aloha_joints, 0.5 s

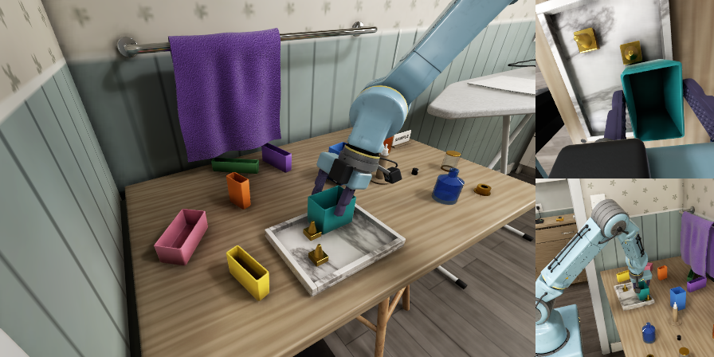R joints 11 44 41 117 -28 24 -57, 489 210 67, 0 35 -94, 100 -1 0, 60. Torso joints 466. Base. Camera 193 512 385, 76 -39 -52, -48 -88 -4
[0.199, 0.767, 0.710, 2.042, -0.492, 0.425, -0.989, 0.84, 0.466, 0.000, 0.000, 0.000]

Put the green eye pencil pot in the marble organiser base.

[0.226, 0.691, 0.765, 1.972, -0.461, 0.556, -0.999, 1.00, 0.466, 0.000, 0.000, 0.000]
